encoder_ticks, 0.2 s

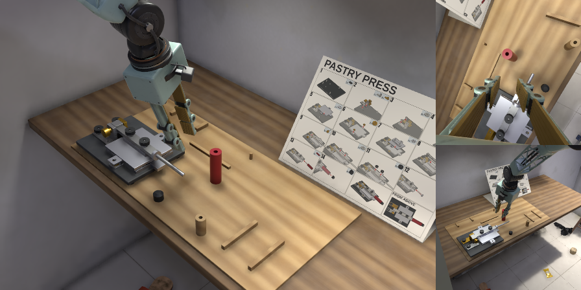R joints 7 49 86 3 28 65, 1008 -109 145, 29 -1 -96, -92 -28 -27, 43. Torso joints 153. Base. Camera 382 -864 844, 56 57 -60, 71 -70 0
2126,2611,3021,2078,2371,2784,43,153,0,0,2048

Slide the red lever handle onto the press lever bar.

2087,2615,3023,1834,2369,3002,43,153,0,0,2048
